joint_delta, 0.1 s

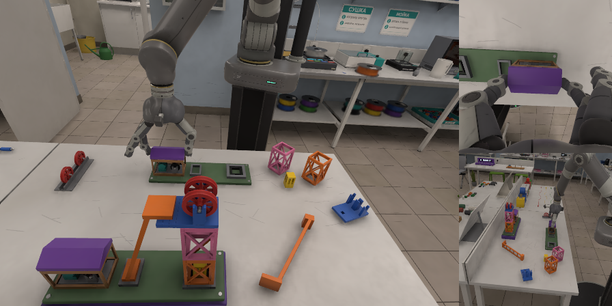R joints -14 40 -41 118 39 44 -2, 515 -157 97, 6 3 -100, 32 -95 -1, 98, tips 0 -63 175, 30 109 169, 0 58 178, -30 109 169. Torso joints 785. Camera 1021 162 521, -79 -19 -59, -29 95 8

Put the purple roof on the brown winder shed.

R501502501500501499500497t500501500i500500501m500499500r500499501
